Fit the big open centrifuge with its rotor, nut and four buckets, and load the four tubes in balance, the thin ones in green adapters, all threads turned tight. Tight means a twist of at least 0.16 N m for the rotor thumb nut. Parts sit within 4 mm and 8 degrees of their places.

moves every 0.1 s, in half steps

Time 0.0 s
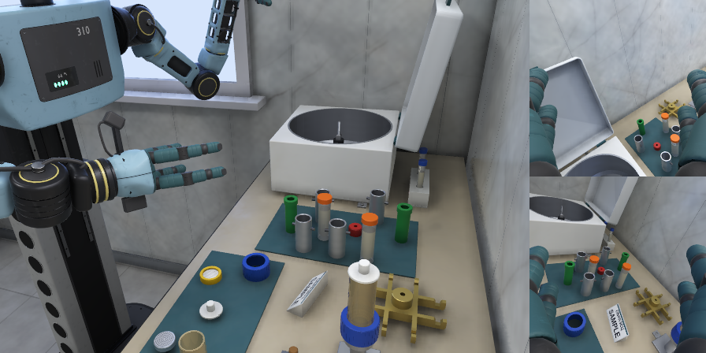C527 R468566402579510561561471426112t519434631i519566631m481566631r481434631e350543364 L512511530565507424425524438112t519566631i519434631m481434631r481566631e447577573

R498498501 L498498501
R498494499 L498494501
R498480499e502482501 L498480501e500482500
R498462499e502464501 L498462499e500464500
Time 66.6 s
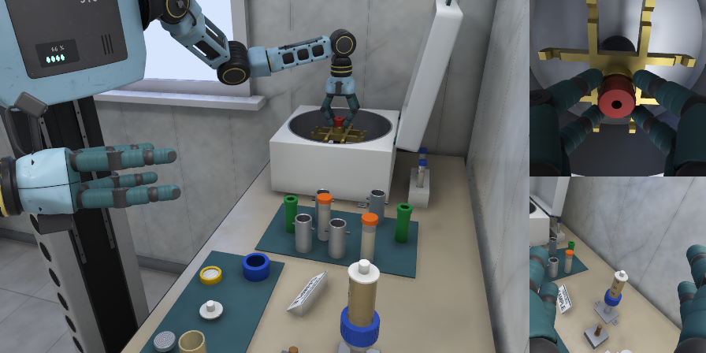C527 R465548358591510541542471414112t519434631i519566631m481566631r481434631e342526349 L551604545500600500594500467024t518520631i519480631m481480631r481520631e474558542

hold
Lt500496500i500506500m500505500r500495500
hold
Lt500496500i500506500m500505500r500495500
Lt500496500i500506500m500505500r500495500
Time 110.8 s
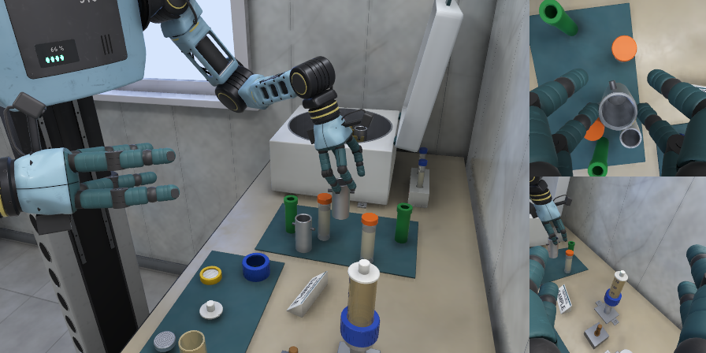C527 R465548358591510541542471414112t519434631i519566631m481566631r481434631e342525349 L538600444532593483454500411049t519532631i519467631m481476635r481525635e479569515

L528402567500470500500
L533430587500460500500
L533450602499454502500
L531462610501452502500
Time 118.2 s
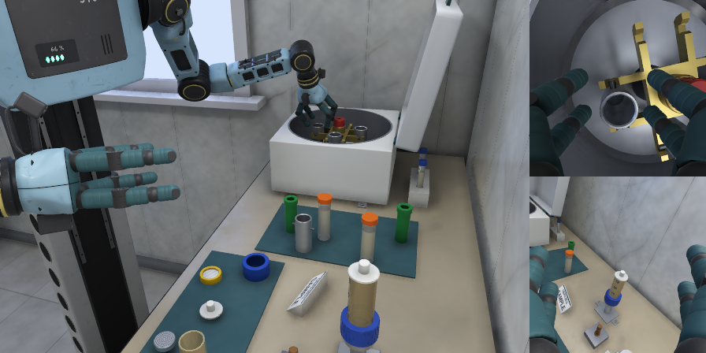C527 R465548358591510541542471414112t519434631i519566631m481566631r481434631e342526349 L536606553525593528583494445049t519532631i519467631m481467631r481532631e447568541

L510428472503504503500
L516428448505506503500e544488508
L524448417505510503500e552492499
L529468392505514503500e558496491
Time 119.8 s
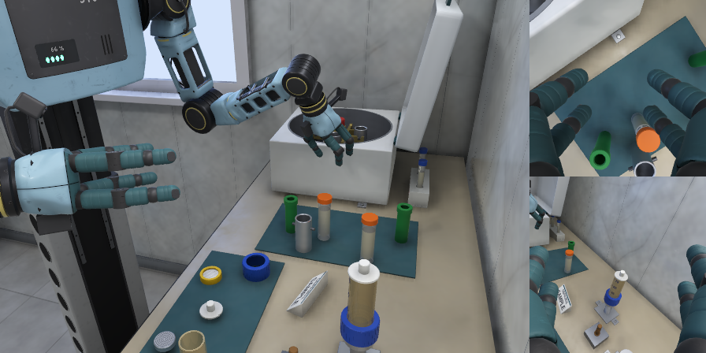C527 R465548357591510541542471414112t519434631i519566631m481566631r481434631e342525349 L534600476537589526557500418049t519532631i519467631m481467631r481532631e458579506

L427530387501520496500e408512401
L421530392501518496500e402502410
L415530399501518496500e410496434
L413528406501518496500e435496470
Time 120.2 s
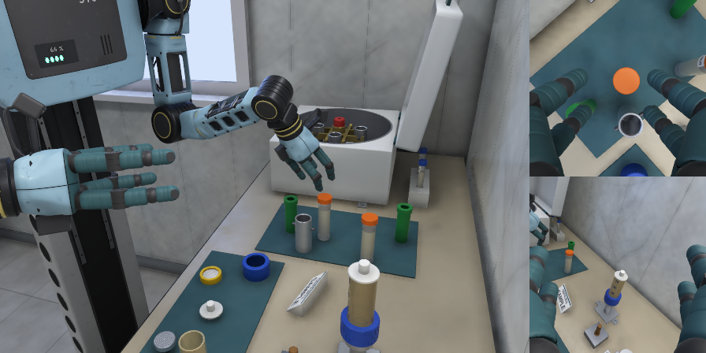C527 R465548357591510541542471414112t519434631i519566631m481566631r481434631e342525349 L523605460541588523549500413049t519532631i519467631m481467631r481532631e443581491

L423522424501516498500e458498493
L438518444501512498500e473498501
L463512467
L481508485
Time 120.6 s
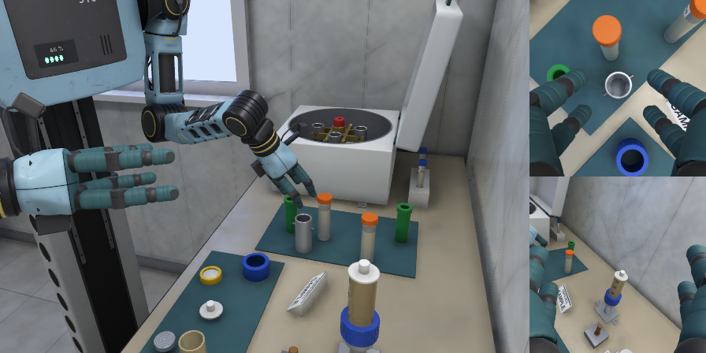C527 R465548357591510541542471414112t519434631i519566631m481566631r481434631e342526349 L512608448544587521542500409049t519532631i519467631m481467631r481532631e436580490

hold
hold
hold
hold
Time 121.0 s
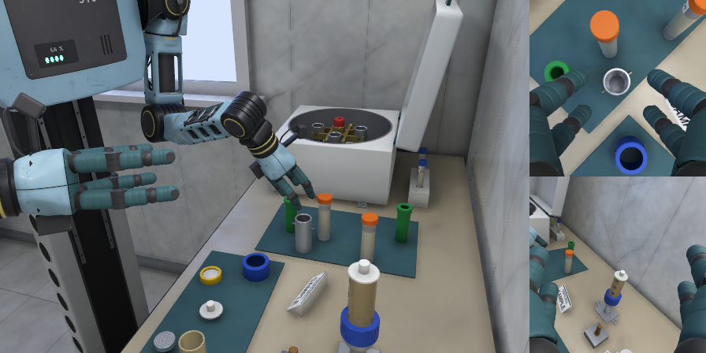C527 R465548357591510541542471414112t519434631i519566631m481566631r481434631e342526349 L511609447544588520542500409049t519532631i519467631m481467631r481532631e436580490

hold
hold
L503500505
hold
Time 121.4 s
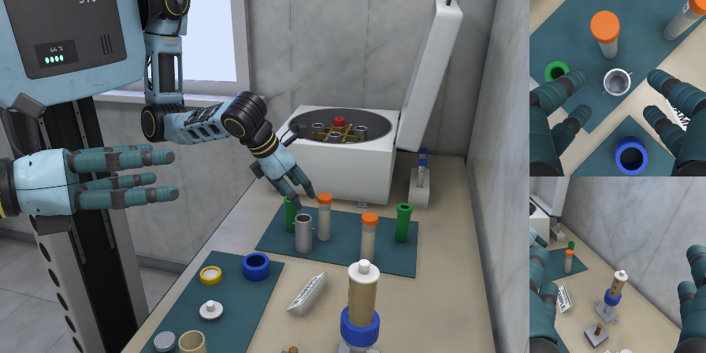C527 R465548357591510541542471414112t519434631i519566631m481566631r481434631e342526349 L511609447544588520542500409049t519532631i519467631m481467631r481532631e436580490

hold
hold
hold
hold
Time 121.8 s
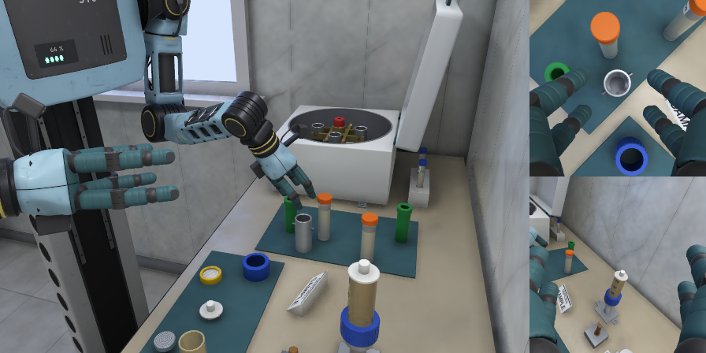C527 R465548357591510541542471414112t519434631i519566631m481566631r481434631e342526349 L511609448544588520542500409049t519532631i519467631m481467631r481532631e436580490

hold
hold
hold
hold
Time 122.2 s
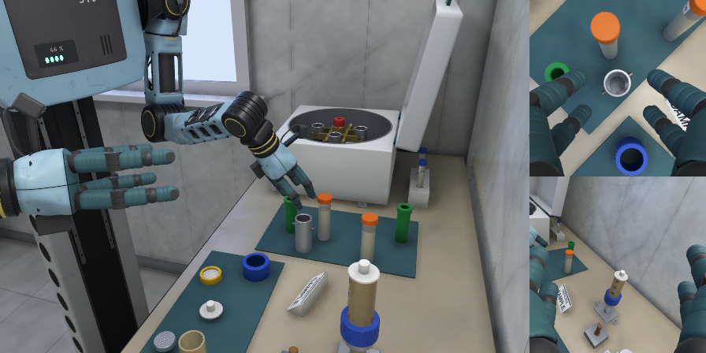C527 R465548357591510541542471414112t519434631i519566631m481566631r481434631e342526349 L511609448544588520542500409049t519532631i519467631m481467631r481532631e436580490

hold
hold
hold
hold
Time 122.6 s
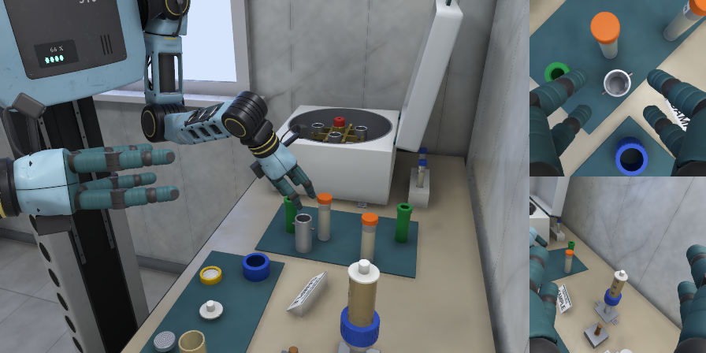C527 R465548357591510541542471414112t519434631i519566631m481566631r481434631e342526349 L511609448544588520542500409049t519532631i519467631m481467631r481532631e436580490

hold
hold
hold
hold
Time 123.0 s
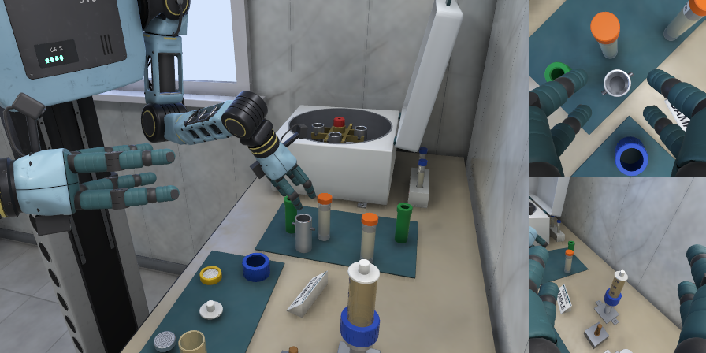C527 R465548357591510541542471414112t519434631i519566631m481566631r481434631e342526349 L511609448544588520542500409049t519532631i519467631m481467631r481532631e436580490

hold
hold
L512514509500498500500
L524528517500496500500
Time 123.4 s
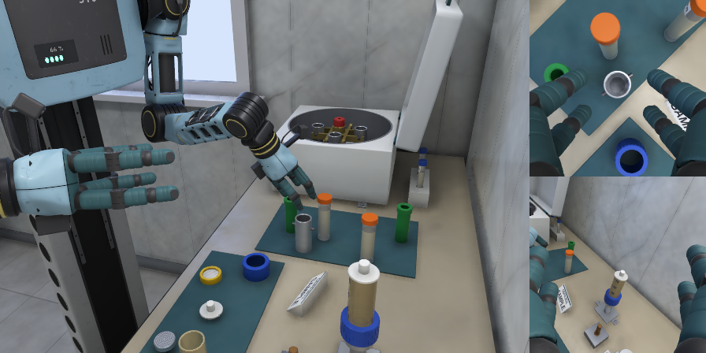C527 R465548357591510541542471414112t519434631i519566631m481566631r481434631e342526349 L512610448544588521542500409049t519532631i519467631m481467631r481532631e436580490

L534544521500494500500
L536552520
L527554515498496499500
L514550510
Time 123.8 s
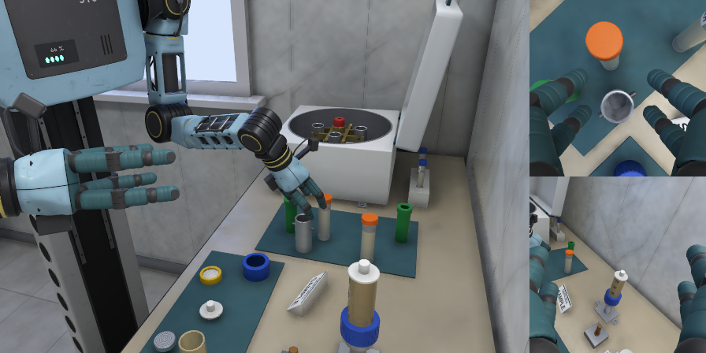C527 R465548357591510541542471414112t519434631i519566631m481566631r481434631e342526349 L518618451543588522545500411049t519532631i519467631m481467631r481532631e438580491

L504542507
L499534504
L499522504
hold
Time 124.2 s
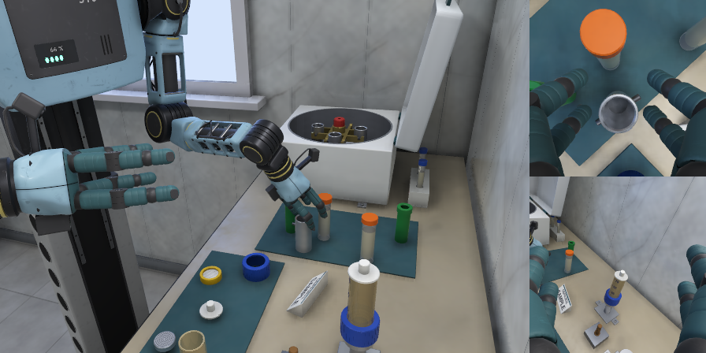C527 R465548357591510541542471414112t519434631i519566631m481566631r481434631e342525349 L518624451543588522545500411049t519532631i519467631m481467631r481532631e438580491

hold
hold
hold
Lm500512501r500489501
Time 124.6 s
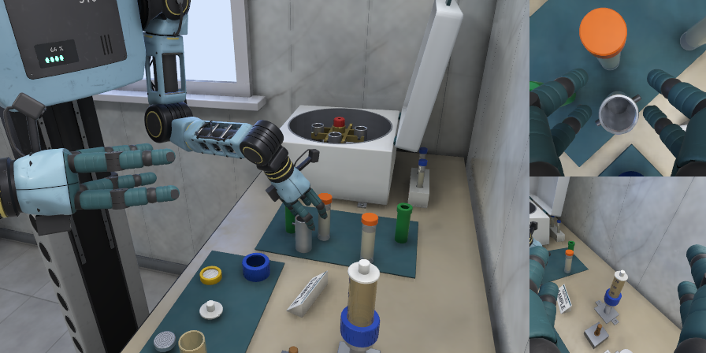C527 R465548357591510541542471414112t519434631i519566631m481566631r481434631e342526349 L518624451543588521545499411049t519532631i519467631m481468631r481532631e438580491

Lm500509502r500492502
Lm500509502r500491502
Lm500511500r500491501
Lm500511500r500491501
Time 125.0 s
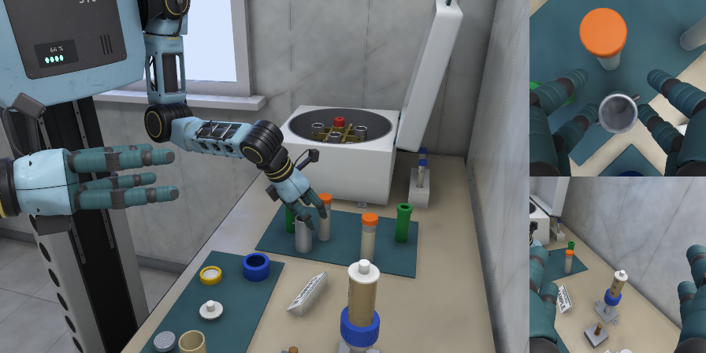C527 R465548357591510541542471414112t519434631i519566631m481566631r481434631e342526349 L518624451543588521545499411049t519532631i519467631m481476634r481525634e438580491

Lm500513499r500489500
Lr500488499
hold
hold
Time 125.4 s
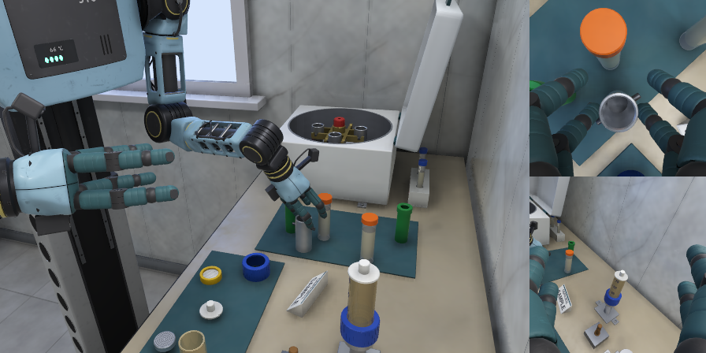C527 R465548357591510541542471414112t519434631i519566631m481566631r481434631e342526349 L518624451543588521545499411049t519532631i519467631m481477635r481525635e438580491

L501476502e510500501
L503446503
L507410506500500500500
L508384510
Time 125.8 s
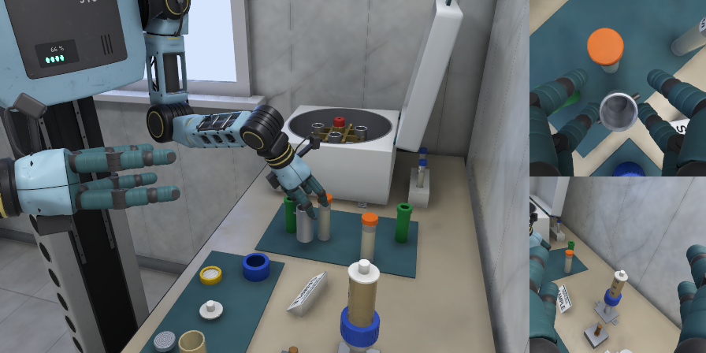C527 R465548357591510541542471414112t519434631i519566631m481566631r481434631e342525349 L519614452543588521545499411048t519532631i519467631m481477635r481525635e439580491

L509370513e531496475
L514368518e541494470
L527382530502498501500e539492456
L542400544502496501500e542490459
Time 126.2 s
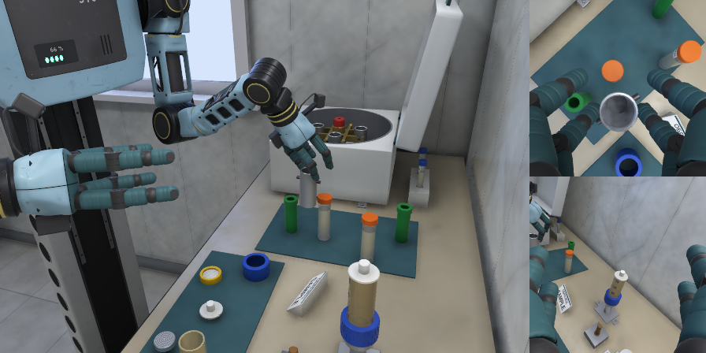C527 R465548357591510541542471414112t519434631i519566631m481566631r481434631e342525349 L522593455543588521545500411048t519532631i519467631m481477635r481525635e444580486

L559424565502494501500e552490477
L573442584500494500500e554490485
L581458600500494500500e553490489
L581464607500494500500e555490494
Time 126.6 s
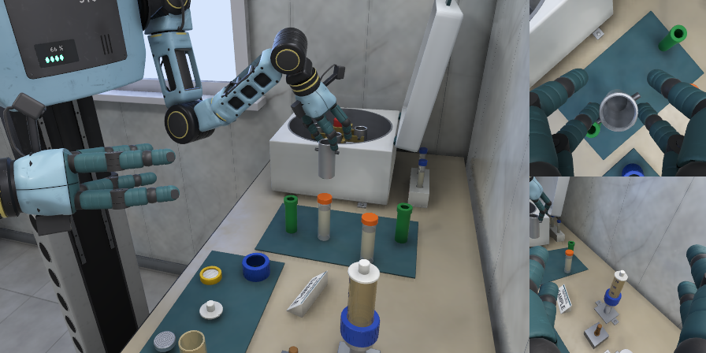C527 R465548357591510541542471414112t519434631i519566631m481566631r481434631e342525349 L532584466542588523548500412048t519532631i519467631m481477635r481525635e453578483

L576466611501494498500e554488492
L571464614501492498500e554484485
L562464618501492498500e552480483
L555466620501492498500e555476481
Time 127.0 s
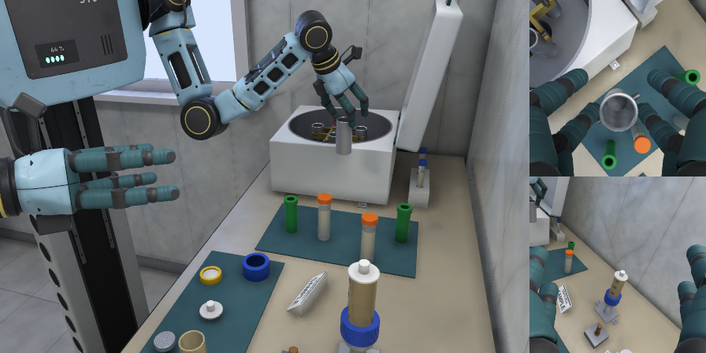C527 R465548357591510541542471414112t519434631i519566631m481566631r481434631e342525349 L546578488541588524552500414048t519532631i519467631m481477635r481525635e462575481

L547470624502492499500e556480500
L542474629502492499500
L533478633502492499500
L525480637
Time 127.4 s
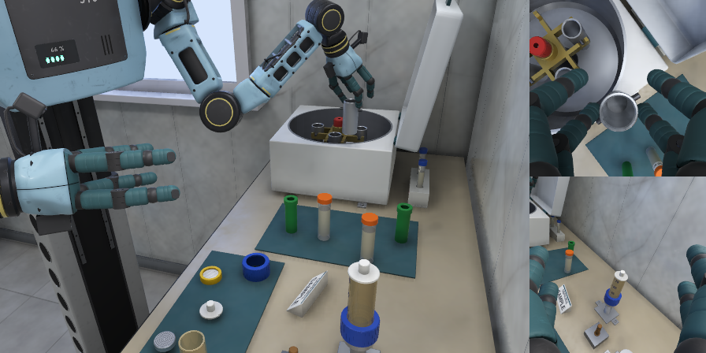C527 R465548357591510541542471414112t519434631i519566631m481566631r481434631e342526349 L553574506540588526555500417048t519532631i519467631m481477635r481525635e471572483

L515482639501494498500
L506482638501492498500
L498484638501492498500
L490486636502492501500e526492565
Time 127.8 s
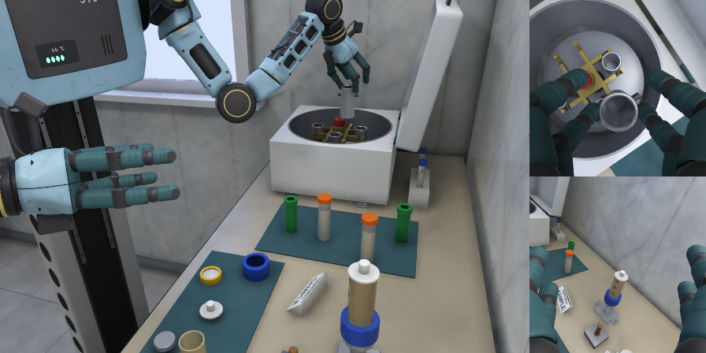C527 R465548358591510541542471414112t519434631i519566631m481566631r481434631e342526349 L555571529539588527558499419048t519532631i519467631m481477635r481525635e478571492

L481496634502492501500
L477508626
L476522603501494498500
L480530575
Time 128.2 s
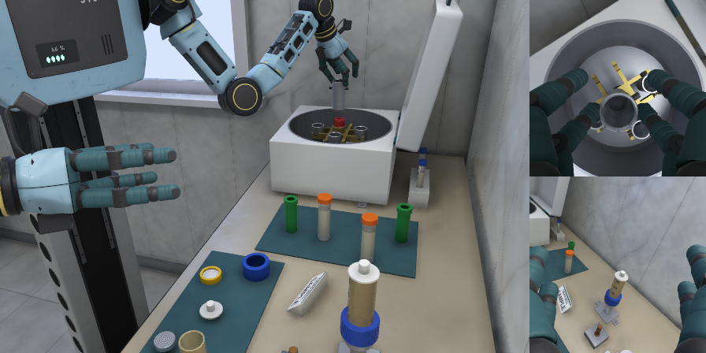C527 R465548358591510541542471414112t519434631i519566631m481566631r481434631e342525349 L552573552538588529561499421048t519532631i519467631m481477635r481525635e481570501

L487524542
L491514518502498501500
hold
hold
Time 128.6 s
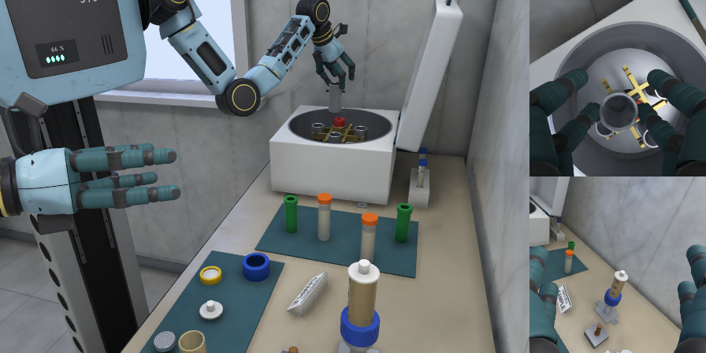C527 R465548358591510541542471414112t519434631i519566631m481566631r481434631e342526349 L550576556538588530562500422048t519532631i519467631m481477635r481525635e479571503

hold
hold
hold
hold
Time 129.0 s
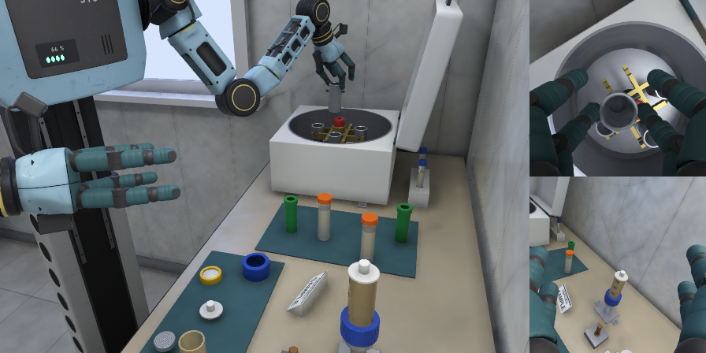C527 R465548358591510541542471414112t519434631i519566631m481566631r481434631e342525349 L550576556537588530562500422048t519532631i519467631m481477635r481525635e479571503

L496498499
hold
hold
hold
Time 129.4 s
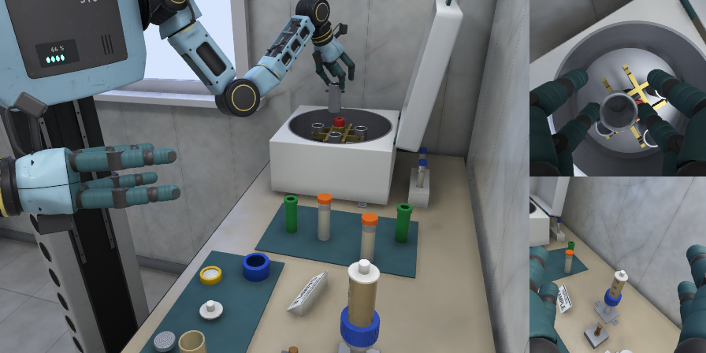C527 R465548358591510541542471414112t519434631i519566631m481566631r481434631e342525349 L550576556537588530562500422048t519532631i519467631m481477635r481525635e479571503

L513512514
L528528526500502500500
L538544535
L538552535499502498500
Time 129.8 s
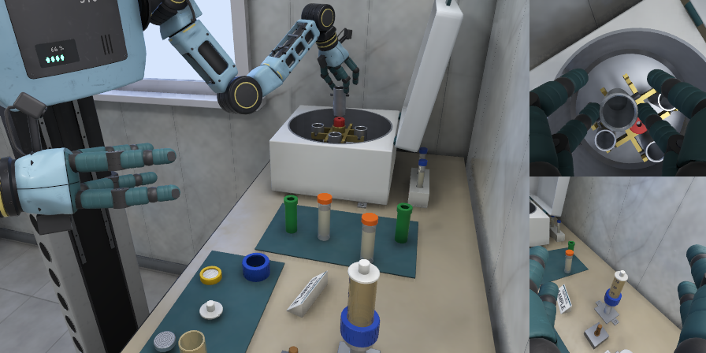C527 R465548358591510541542471414112t519434631i519566631m481566631r481434631e342525349 L555581560537588529562500421048t519532631i519467631m481477635r481525635e480570504

L524548525
L511538513
L500530506e488508505
L498526501
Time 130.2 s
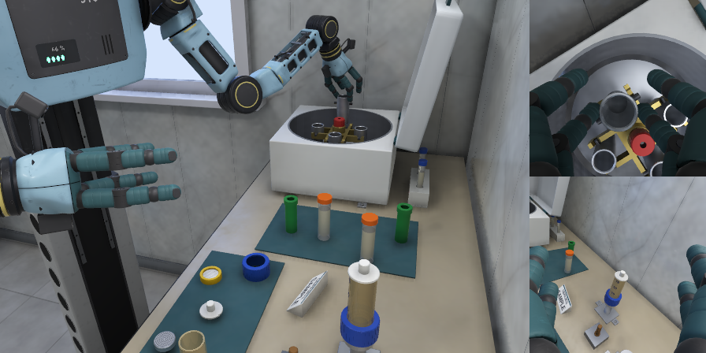C527 R465548358591510541542471414112t519434631i519566631m481566631r481434631e342526349 L558588562538588529561499421048t519532631i519467631m481477635r481525635e480570505

L498526501
L498530501
L498542501
L498554499
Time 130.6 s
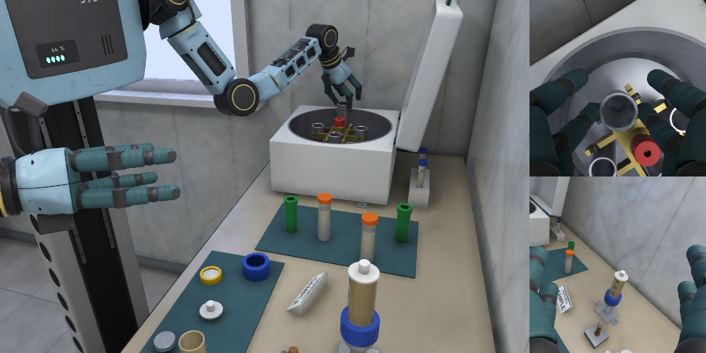C527 R465548358591510541542471414112t519434631i519566631m481566631r481434631e342526349 L558593562538588529561499421048t519532631i519467631m481477635r481525635e478571505

L498560499
L496562499
L496552501
L496540501
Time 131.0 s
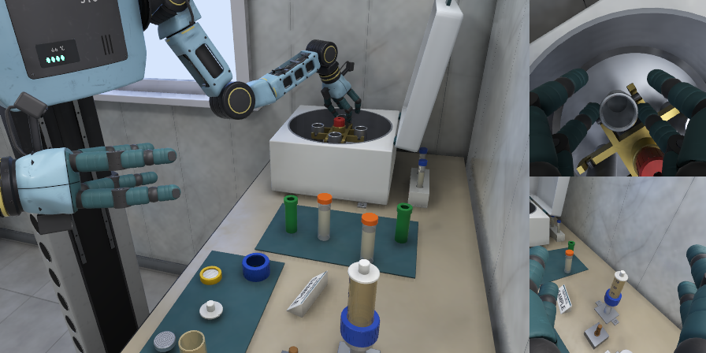C527 R465548358591510541542471414112t519434631i519566631m481566631r481434631e342526349 L558604562538588529561499421048t519532631i519467631m481477635r481525635e475573504

hold
L498510499
hold
hold
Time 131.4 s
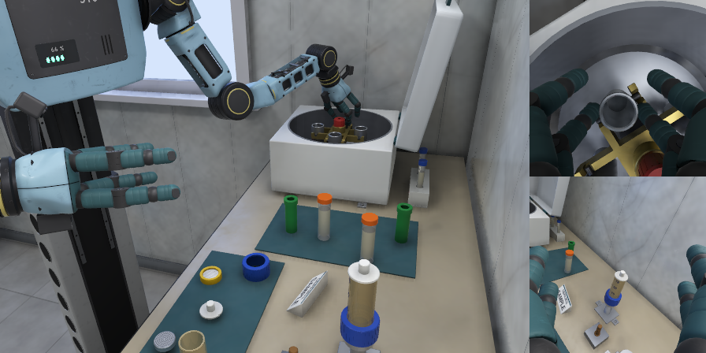C527 R465548358591510541542471414112t519434631i519566631m481566631r481434631e342526349 L558606562539588529561499421048t519532631i519467631m481477635r481525635e475573504

hold
Lm500509498r500491498
Lm500503500r500497500
Lt500501500i500499500m500499500r500501500
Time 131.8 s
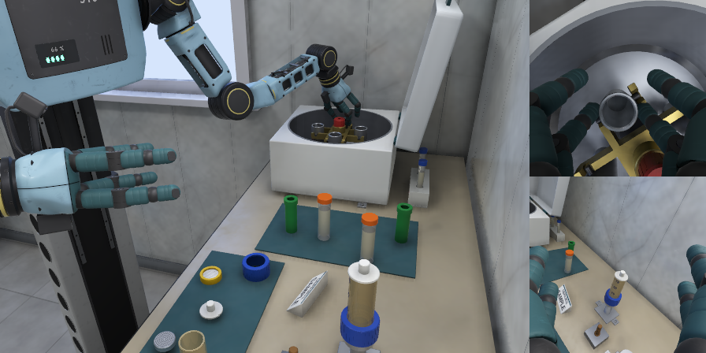C527 R465548358591510541542471414112t519434631i519566631m481566631r481434631e342526349 L558606562538588529561499421048t519532631i519467631m481476635r481526635e475573504

Lt500504500i500496500m500497499r500504499
Lt500506500i500494500m500495499r500505499
Lt500503500i500497500m500487496r500512496
Lt500498500i500501500m500490497r500508497
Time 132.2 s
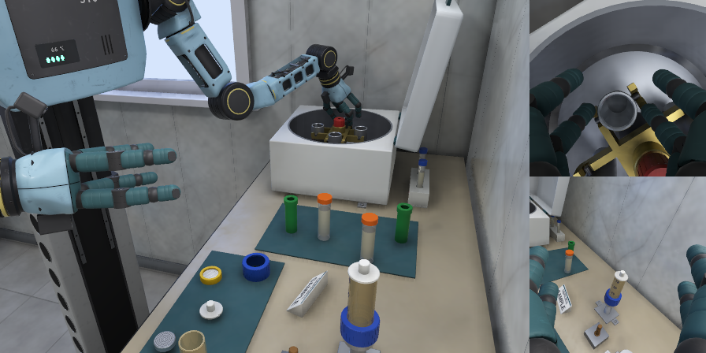C527 R465548358591510541542471414112t519434631i519566631m481566631r481434631e342526349 L558606562538588529561499421057t519537631i519463631m481471634r481531634e475573504

Lt500495500i500505500m500495497r500504497
Lt500496500m500501499r500499499
Li500503500m500503499r500497499
hold
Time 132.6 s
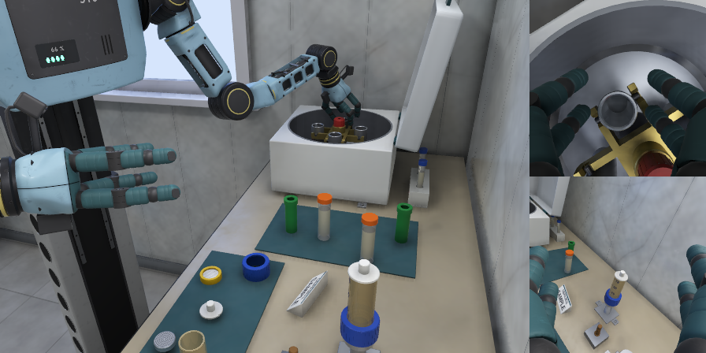C527 R465548358591510541542471414112t519434631i519566631m481566631r481434631e342526349 L558606562538588529561499421049t519532631i519468631m481467631r481534631e475573504

L498486499
L499460498500502500500
L498436485502508501500r500499500
L496420468502516501500
